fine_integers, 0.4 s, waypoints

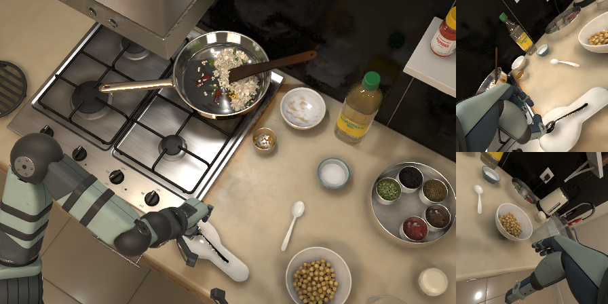R 561 35 129, 0 0 -100, 100 0 0, 81, tips 13 -10 103, 18 89 104, 3 90 105, -11 90 102. L 461 282 122, 4 -10 -99, -74 -67 4, 10, tips 15 -23 90, 15 -55 92, 5 -37 62, -9 -34 56. Camera 464 -82 1388, 7 38 -92, 98 -22 -2
56052,3484,12923,22199,22226,-48,8060,1251,-1033,10330,1776,8897,10428,329,8962,10529,-1056,8989,10218,46069,28238,12165,28008,-12422,1257,1028,1474,-2311,9038,1480,-5528,9196,522,-3669,6215,-871,-3396,5564

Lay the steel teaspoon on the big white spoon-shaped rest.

56094,3428,12907,22203,22226,-21,8060,1251,-1032,10330,1776,8896,10428,329,8961,10529,-1056,8988,10219,45864,28624,13409,28019,-12423,1215,1042,1479,-2262,9074,1540,-5469,9197,523,-3677,6197,-870,-3396,5574
